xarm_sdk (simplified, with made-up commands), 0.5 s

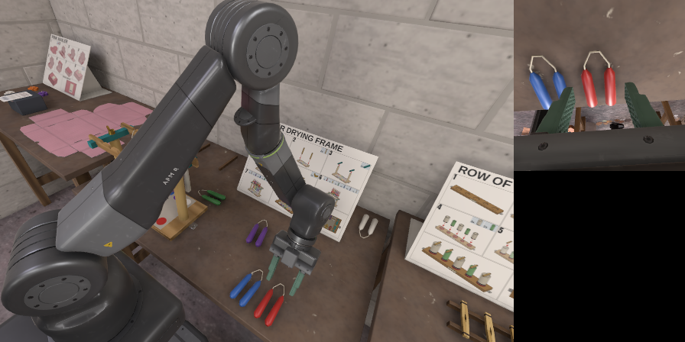R 356 -273 57, -42 1 -91, 0 -100 -1, 56. Base. Camera 35 -351 649, 69 39 -61, 54 -83 8
arm.set_servo_cartesian([355.7, -272.5, 57.1, -179.5, 25.1, 0.1])
arm.set_gripper_position(434)
base.move(0.0, 0.0, 0.0)

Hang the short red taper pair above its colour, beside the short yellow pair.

arm.set_servo_cartesian([353.0, -272.5, 44.7, -179.8, 25.1, 0.0])
base.move(0.0, 0.2, 0.0)
